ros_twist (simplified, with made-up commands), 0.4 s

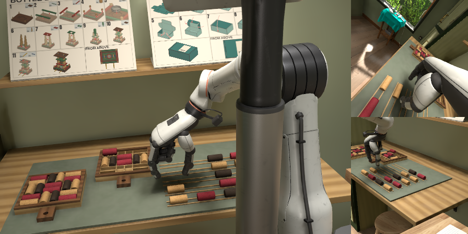R 537 126 76, 6 0 -100, 14 99 1, 40, tips 21 24 176, 21 109 178, 9 62 105, -14 57 94, -31 56 85. Base. Camera -401 340 629, 90 -23 -36, -27 -96 -6

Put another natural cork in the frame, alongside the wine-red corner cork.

twist: {linear: {x: -0.032, y: -0.016, z: -0.010}, angular: {x: 0.01, y: 0.03, z: 0.01}}
gripper: {position: 0.040}
thumb: {thumb_x: 0.000, thumb_y: 0.000, thumb_z: 0.000}
index: {index_x: 0.000, index_y: 0.000, index_z: 0.000}
middle: {middle_x: 0.000, middle_y: 0.000, middle_z: 0.000}
ring: {ring_x: 0.000, ring_y: 0.000, ring_z: 0.000}
little: {little_x: 0.000, little_y: 0.000, little_z: 0.000}
cmd_vel: {linear: {x: 0.000, y: 0.000}, angular: {z: 0.000}}
